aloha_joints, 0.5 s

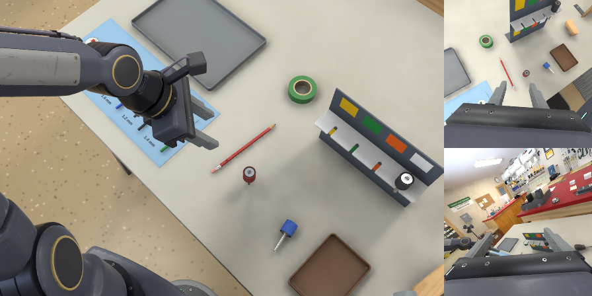R joints 35 -32 -2 143 81 65 81, 330 -194 1169, 81 59 -7, 51 -75 -42, 110. L joints 49 7 41 129 4 24 125, 395 203 950, 37 -37 -85, -64 -76 5, 48. Torso joints 495. Camera 174 -66 1623, 28 31 -91, 67 -74 -4
[0.848, 0.126, 0.712, 2.251, 0.063, 0.425, 2.178, 0.44, 0.605, -0.551, -0.031, 2.497, 1.418, 1.140, 1.417, 1.00, 0.495]

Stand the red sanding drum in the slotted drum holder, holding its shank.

[1.250, 0.701, 0.876, 2.340, -0.043, 0.031, 1.695, 0.22, 0.604, -0.550, -0.031, 2.497, 1.418, 1.140, 1.416, 1.00, 0.495]
